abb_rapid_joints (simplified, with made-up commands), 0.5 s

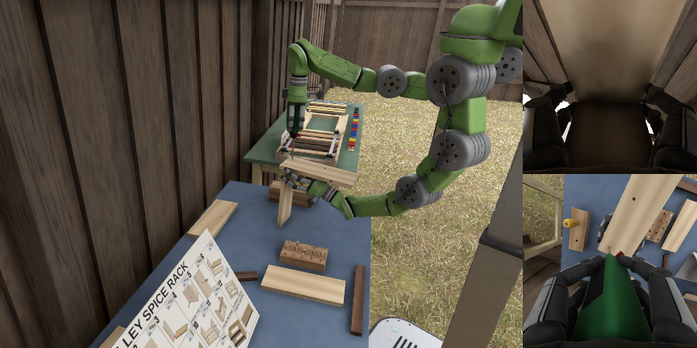R joints -35 58 25 27 125 142 27, 582 155 395, 0 2 -100, -67 74 1, 18, tips 19 -16 145, 18 18 145, -18 18 145, -18 -18 145. L joints -17 -16 32 44 14 72 -141, 565 173 236, 90 23 38, -25 97 0, 93, tips 18 54 147, 18 -55 147, -18 -55 147, -18 54 147. Torso joints 838. Base. Camera -143 1146 790, 60 -67 -43, -74 -67 3
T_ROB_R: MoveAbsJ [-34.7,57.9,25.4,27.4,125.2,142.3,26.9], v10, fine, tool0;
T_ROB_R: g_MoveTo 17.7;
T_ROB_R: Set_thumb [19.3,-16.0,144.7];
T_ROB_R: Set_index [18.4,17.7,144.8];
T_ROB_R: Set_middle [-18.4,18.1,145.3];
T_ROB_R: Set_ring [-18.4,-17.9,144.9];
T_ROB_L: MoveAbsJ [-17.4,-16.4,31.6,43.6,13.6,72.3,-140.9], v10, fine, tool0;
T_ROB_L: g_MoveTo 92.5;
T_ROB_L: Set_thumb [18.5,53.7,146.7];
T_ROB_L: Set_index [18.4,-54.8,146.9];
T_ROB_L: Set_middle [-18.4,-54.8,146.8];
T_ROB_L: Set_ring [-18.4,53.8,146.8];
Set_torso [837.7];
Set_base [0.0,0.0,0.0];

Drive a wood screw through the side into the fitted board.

T_ROB_R: MoveAbsJ [-34.6,56.7,23.0,29.2,127.0,139.9,29.4], v30, fine, tool0;
T_ROB_R: g_MoveTo 2.9;
T_ROB_R: Set_thumb [18.1,13.2,128.4];
T_ROB_R: Set_index [18.4,-23.7,119.0];
T_ROB_R: Set_middle [-18.4,-23.7,118.6];
T_ROB_R: Set_ring [-14.4,23.0,120.2];
T_ROB_L: MoveAbsJ [-17.4,-16.6,32.1,43.7,14.4,71.6,-141.1], v10, fine, tool0;
T_ROB_L: g_MoveTo 77.9;
T_ROB_L: Set_thumb [18.4,6.5,136.8];
T_ROB_L: Set_index [18.4,12.6,126.0];
T_ROB_L: Set_middle [-18.4,13.3,125.0];
T_ROB_L: Set_ring [-18.4,-13.4,124.9];
Set_torso [836.6];
Set_base [0.1,0.1,0.0];
